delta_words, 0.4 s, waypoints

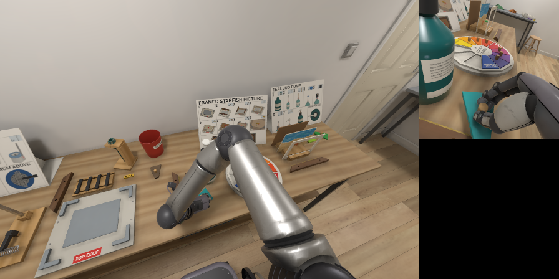R -36 612 266, -6 84 54, 99 -1 12, 8, tips 13 29 104, 20 48 106, 5 50 105, -8 31 49. Base. Camera 696, 0 71 70, 100 0 0

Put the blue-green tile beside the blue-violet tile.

R left 45 up 20 near 12 tipnear 4 ccw 30 tipright 3 close 8t501506498i499496499m499497499r500500499 B500500500
